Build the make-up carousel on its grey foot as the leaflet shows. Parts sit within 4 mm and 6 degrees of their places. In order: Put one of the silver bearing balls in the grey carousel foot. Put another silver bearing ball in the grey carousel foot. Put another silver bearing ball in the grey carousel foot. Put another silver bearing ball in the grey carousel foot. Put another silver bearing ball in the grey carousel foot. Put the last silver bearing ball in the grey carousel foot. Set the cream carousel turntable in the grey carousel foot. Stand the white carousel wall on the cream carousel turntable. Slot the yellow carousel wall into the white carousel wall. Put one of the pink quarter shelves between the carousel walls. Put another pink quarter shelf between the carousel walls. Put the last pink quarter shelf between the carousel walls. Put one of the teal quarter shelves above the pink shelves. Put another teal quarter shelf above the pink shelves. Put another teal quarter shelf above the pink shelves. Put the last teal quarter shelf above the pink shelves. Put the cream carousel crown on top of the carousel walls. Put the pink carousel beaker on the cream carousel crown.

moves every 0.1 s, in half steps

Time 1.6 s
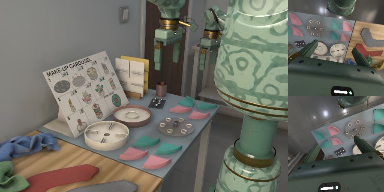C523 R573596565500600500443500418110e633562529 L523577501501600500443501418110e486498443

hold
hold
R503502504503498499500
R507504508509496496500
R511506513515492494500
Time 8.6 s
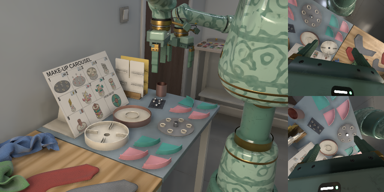C523 R541596573500600500570500428110e613551578 L515577496500600500474501403110e500498428

hold
hold
hold
hold
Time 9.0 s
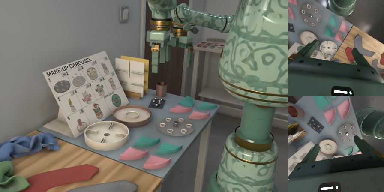C523 R540596572500600500570500429110e612551578 L515576495500600501475501403110e500498428

hold
hold
hold
hold
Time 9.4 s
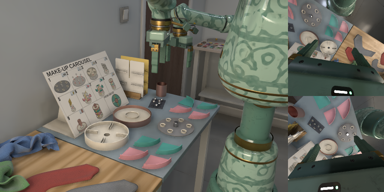C523 R540596573500600500570500429110e612551578 L515577495500600501475501403110e500498428

R500504500e499492514 L500504500
R500514500e498486534 L500516500e500508503
R500528500e496490544 L500528500e498516504
R499538498e496500541 L500538500e498528504
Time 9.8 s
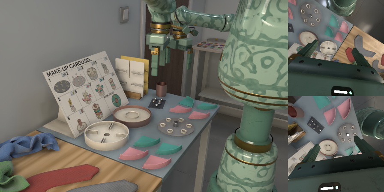C523 R540600573500600500570500429110e612549584 L515580496500600501475501403110e500500428

R499548498e494508532 L502548499e498538504
R500550500e495514525 L502550499e498540504
R500548500e494518521 L500548500e498540504
R502542499e495522518 L500544500e497538503
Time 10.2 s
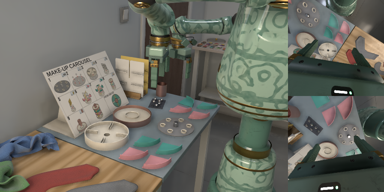C523 R540610573500600500570500429110e611552590 L515591496500600501475501403110e500509429

R500540500e495524515 L502542499e497536503
R500540500e495524512 L502540499e497536503
R499538498e495524512 L500536500e497534503
R500538500e495524512 L500538500e495534504
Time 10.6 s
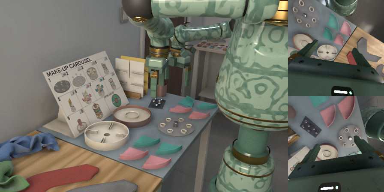C523 R540619573500600500570500429110e609557593 L515600496500600501475501403110e499517430

R502538499e495526512 L500540500e495534504
R500538500e495526512 L500538500e494536502
R500538500e495526512 L502538499e494536502
R502538499e494526511 L500540497e494534502
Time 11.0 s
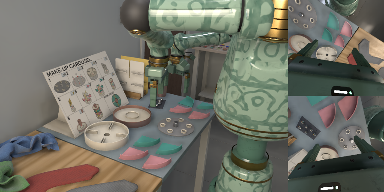C523 R540628573500600500570500429110e608563595 L515608496500600501475501403110e498524431

R500538497e492524512 L502540499e494534505
R499536498e492522512 L500536500e494530505
R500528500e493518514 L500526500e493524504
R500514500500498500500e493506514 L500514500e495510504
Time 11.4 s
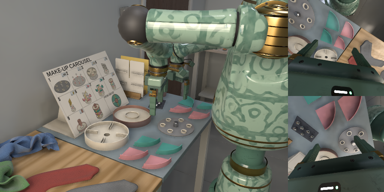C523 R540636573500600500570500428110e607568598 L515616496500600501475501403110e497531432

Re497498508
hold
hold
hold
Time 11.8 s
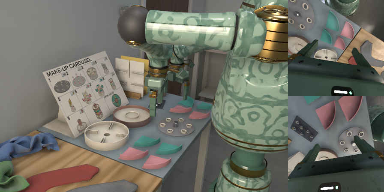C523 R540636573500600500571500429110e606567599 L515617496500600501475501403110e496531432

hold
R485514519500500500460 L495492467
R469530540500500500460 L488482431
R455540555500500500460 L478476405
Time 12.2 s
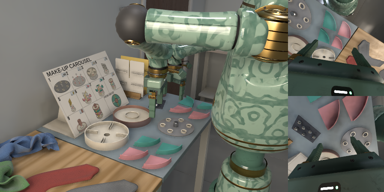C523 R537639577500600500571500429074e604569598 L514615489500600501475501403110e495529425

R447548564500502500460 L476472391
R443552571500500500460 L478470384
R446550569 L477470382
R458538555501500502500 L477470382
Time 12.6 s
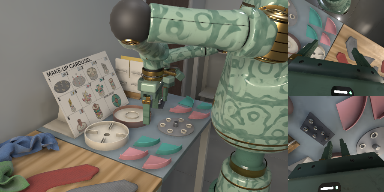C523 R525650592501600499570499429025e595576593 L508609465500600501474501403110e496523399

R468526539 L477470382499500498500
R483514520 L477470382
R495504507 L477470382
R501500502 L475470383
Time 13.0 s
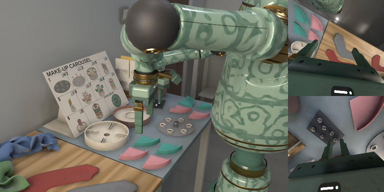C523 R521653597500600499570500429025e590578590 L502602440500600501474501403110e507520372

L475470383
L475470383
L475472383499500498500
L477472385
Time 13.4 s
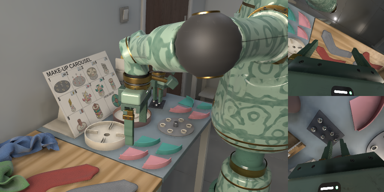C523 R521653597500600500570500429025e590578590 L497596414500600501474501403110e526523350

L477472388
L480476406
L485484431
L490490464
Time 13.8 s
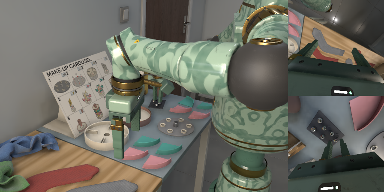C523 R521653597500600500570500429025e590578590 L493591395501600501474501403110e541529341

hold
L502500499500500500500
L502500499
hold
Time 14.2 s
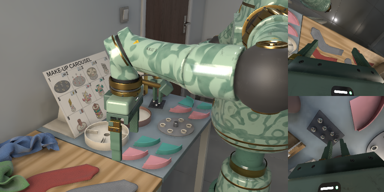C523 R521653597500600500570500429025e590578590 L492591393501600501474501403110e542530341

hold
hold
R494516500
R490534498
